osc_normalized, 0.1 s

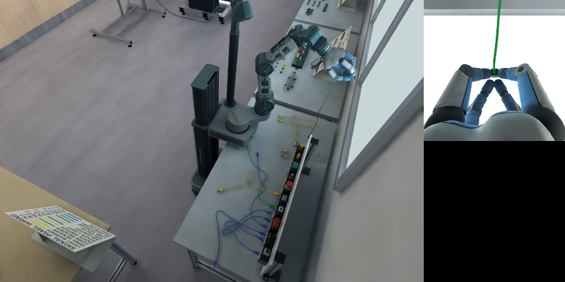R 546 99 619, 86 -2 -51, 37 70 61, 12, tips 0 -20 157, 21 0 157, 0 11 154, -12 0 154. Base. Camera 358 -1026 1385, -25 54 -81, 91 42 -1

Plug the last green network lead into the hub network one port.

[0.000, -0.001, 0.002, 0.000, 0.000, 0.000, 1.00, 0.000, -0.017, 0.007, 0.021, 0.000, 0.015, 0.000, 0.015, 0.004, -0.019, 0.000, 0.009, 0.000, 0.000, 0.000]
